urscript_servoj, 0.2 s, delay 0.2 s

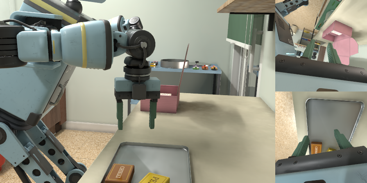R joints 114 93 -84 110 92 -91 99, 382 -520 920, -1 2 -100, 99 15 0, 72. L joints 99 94 -61 111 143 -84 -70, 368 361 1046, -3 -77 -64, 100 0 -4, 36. Torso joints 387. Base. Camera 381 -1272 1168, 1 98 -21, 100 0 2
servoj([1.9902, 1.6197, -1.4677, 1.9197, 1.6037, -1.5942, 1.7210]) # right
rq_move(89) # right
servoj([1.7360, 1.6383, -1.0673, 1.9432, 2.4890, -1.4586, -1.2205]) # left
rq_move(171) # left
set_torso([0.387])
set_base([0.000, 0.000, 0.0000])

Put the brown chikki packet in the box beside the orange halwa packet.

servoj([2.0427, 1.6954, -1.5381, 1.6580, 1.5825, -1.5815, 1.6444]) # right
servoj([1.7404, 1.6375, -1.0619, 1.9421, 2.4902, -1.4635, -1.2154]) # left
set_torso([0.385])
